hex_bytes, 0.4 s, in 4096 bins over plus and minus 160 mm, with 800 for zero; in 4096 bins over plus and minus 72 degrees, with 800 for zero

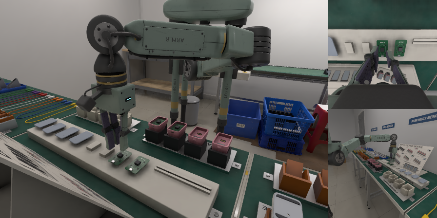R -111 251 379, 0 100 0, 85 0 -52, 21. Base. Camera 309, 0 39 92, 100 -1 0

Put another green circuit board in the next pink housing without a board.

80080084C800800800D43800800800
